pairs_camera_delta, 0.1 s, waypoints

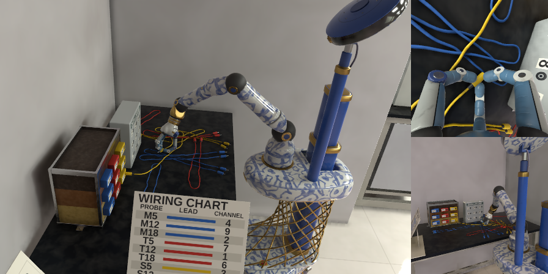R -221 70 1805, -40 91 10, -91 -41 3, 14, tips 0 -14 132, 14 8 132, -12 8 132. Base. Camera 990, 7 -86 -50

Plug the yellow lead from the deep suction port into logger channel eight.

position x=-1 y=+3 z=+2 rotation rx=+0.2 ry=-0.1 rz=-0.4 grip=-14 thumb thumb_x=+0 thumb_y=+2 thumb_z=+0 index index_x=-6 index_y=-3 index_z=-1 middle middle_x=+4 middle_y=-3 middle_z=-2 | base forward=+0 left=+0 turn_left=+0.0
